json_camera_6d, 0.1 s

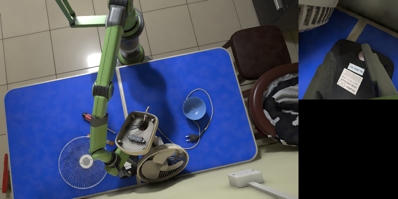R -78 333 1126, 56 51 66, -56 82 -15, 44. Camera 1193, 0 -19 -98
{"arm": {"position": [-0.078, 0.333, 1.126], "rotation": [0.612, 0.279, -0.740, -0.557, 0.816, -0.152], "gripper": 0.044}}

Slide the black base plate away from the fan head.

{"arm": {"position": [-0.098, 0.335, 1.125], "rotation": [0.624, 0.355, -0.696, -0.607, 0.781, -0.146], "gripper": 0.044}}
